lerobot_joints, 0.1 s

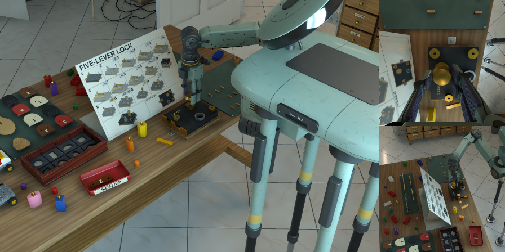R joints 74 111 -77 125 -66 89 142, 594 -45 895, 0 0 -100, -100 -1 0, 41. Torso joints 582. Base. Camera -488 1015 1960, 56 -54 -63, -70 -71 0
{"j1.pos": 74.3, "j2.pos": 110.6, "j3.pos": -76.5, "j4.pos": 124.7, "j5.pos": -65.6, "j6.pos": 88.7, "j7.pos": 142.3, "grip.pos": 34, "t1.pos": 581.7, "forward.pos": 0.0, "left.pos": 0.0, "turn_left.pos": 0.0}

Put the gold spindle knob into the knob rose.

{"j1.pos": 74.2, "j2.pos": 110.3, "j3.pos": -77.3, "j4.pos": 125.2, "j5.pos": -66.3, "j6.pos": 88.1, "j7.pos": 142.4, "grip.pos": 27, "t1.pos": 581.8, "forward.pos": 0.0, "left.pos": -0.1, "turn_left.pos": 0.0}
